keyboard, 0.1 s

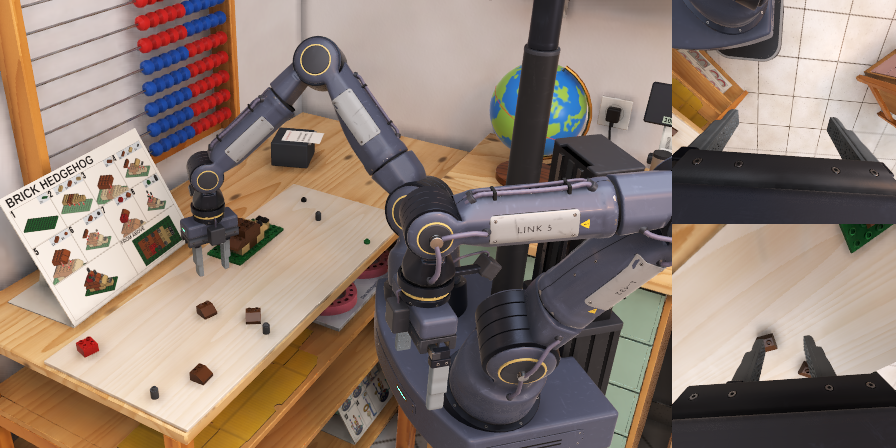R -249 921 1412, 0 100 1, 85 -1 52, 47. L 119 683 804, 0 100 0, 26 0 -97, 110. Base. Camera 1021, 1 50 87, 100 -1 0

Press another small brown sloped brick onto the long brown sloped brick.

R> a4 f10 s11 q3
